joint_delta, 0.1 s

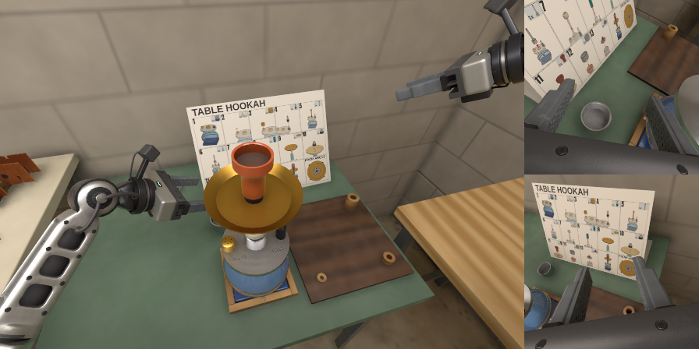R joints 83 68 -71 89 -67 53 -31, 571 -289 369, 58 58 -57, 71 -70 0, 46. L joints 11 28 -11 109 -118 61 -34, 491 138 161, 54 -67 -52, -78 -63 0, 79. Torso joints 413. Base. Head 0 43. Camera 123 0 561, 73 0 -68, 0 -100 0

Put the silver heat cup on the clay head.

R501500500500500501501500 L468472494443480448449500 B500500500 E499500
